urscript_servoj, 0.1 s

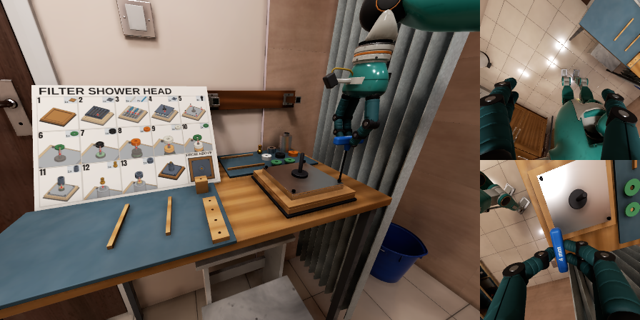R joints -43 73 58 124 91 -96 58, 205 -523 154, 1 1 -100, 68 -74 0, 10, tips 0 -14 145, 12 12 146, -12 15 146. L joints 123 76 -68 115 -54 104 -17, 341 184 390, 0 0 -100, 0 -100 0, 126, tips 0 75 145, 12 -74 147, -12 -74 147. Torso joints 466. Base. Head -52 22. Camera 165 -73 252, 58 -73 -37, -78 -62 0
servoj([-0.7438, 1.2812, 1.0159, 2.1611, 1.5857, -1.6740, 1.0058]) # right
rq_move(234) # right
set_thumb([0.000, -0.014, 0.145]) # right
set_index([0.012, 0.012, 0.146]) # right
set_middle([-0.012, 0.015, 0.146]) # right
servoj([2.1446, 1.3198, -1.1785, 2.0043, -0.9401, 1.8168, -0.2992]) # left
rq_move(0) # left
set_thumb([0.000, 0.075, 0.145]) # left
set_index([0.012, -0.074, 0.147]) # left
set_middle([-0.012, -0.074, 0.147]) # left
set_torso([0.466])
set_base([0.000, 0.000, 0.0000])
set_head([-0.9002, 0.3828])

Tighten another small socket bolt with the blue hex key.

servoj([-0.7388, 1.2743, 1.0104, 2.1605, 1.5820, -1.6720, 1.4996]) # right
rq_move(255) # right
set_thumb([0.000, 0.006, 0.136]) # right
set_index([0.012, 0.001, 0.141]) # right
set_middle([-0.012, -0.005, 0.137]) # right
servoj([2.1414, 1.3183, -1.1802, 2.0034, -0.9419, 1.8151, -0.3011]) # left
set_base([0.000, 0.000, -0.0002])
